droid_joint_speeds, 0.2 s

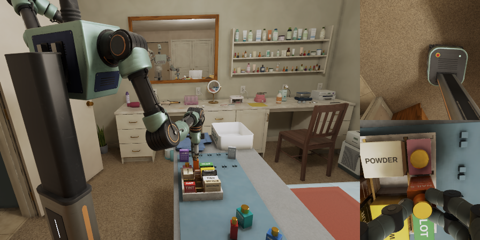R joints -6 21 101 21 -93 -25, 388 -344 133, 1 0 -100, 87 49 1, 11, tips 0 -15 146, 12 14 147, -12 14 147. L joints -4 145 128 -44 56 -65, 374 322 542, 0 0 -100, 0 -100 0, 126, tips 0 75 145, 12 -74 147, -12 -74 147. Torso joints 922. Base. Camera -466 -708 633, 84 45 -30, 46 -89 -3

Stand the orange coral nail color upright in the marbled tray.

[-0.02, -0.02, -0.06, 0.00, 0.09, -0.05, 1.00, 0.000, 0.000, 0.000, 0.000, 0.000, 0.000, 0.000, 0.000, 0.000, 0.00, 0.00, 0.00, 0.00, 0.00, 0.00, 0.00, 0.000, 0.000, 0.000, 0.000, 0.000, 0.000, 0.000, 0.000, 0.000, 0.000, 0.000, 0.000, 0.00]
